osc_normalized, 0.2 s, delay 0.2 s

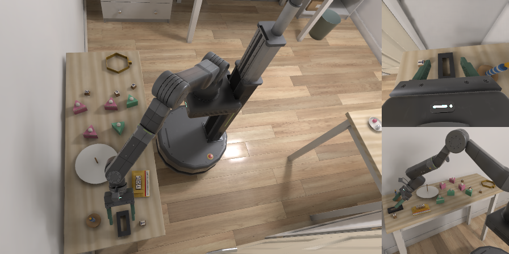R 564 580 58, 1 79 -61, 100 -2 -1, 75. Base. Camera 513 705 1145, -26 -40 -88, -96 22 18

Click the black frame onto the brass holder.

[-0.003, 0.027, -0.075, 0.011, -0.015, 0.000, -0.37, 0.000, 0.000, 0.000]
